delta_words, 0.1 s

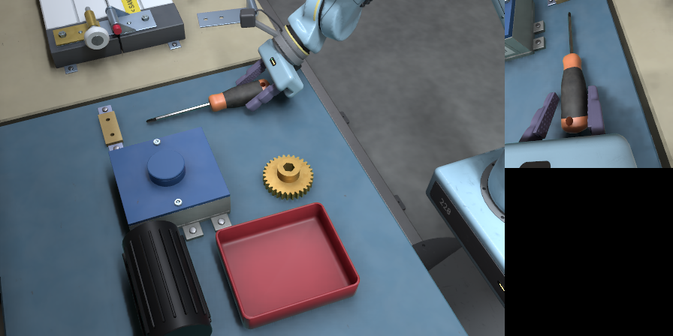R -12 676 721, -75 61 -24, -32 -1 95, 47. Camera 698, 0 78 62, 100 0 0

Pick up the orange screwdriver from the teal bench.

R down 5 near 2
